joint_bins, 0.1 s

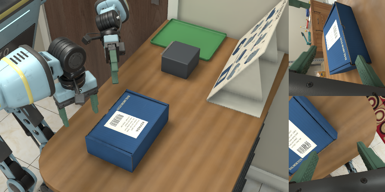R joints 124 34 -93 105 -80 90 101, 470 -133 175, 4 1 -100, -50 -86 -3, 80. L joints 71 63 -64 136 47 -33 -64, 442 106 134, 53 -74 -42, -24 34 -91, 80. Torso joints 450. Base. Camera 955 -709 923, -33 66 -68, 90 44 0

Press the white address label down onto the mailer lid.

129 131 129 130 129 129 127 186 130 131 128 128 133 130 125 186 128 128 128 128
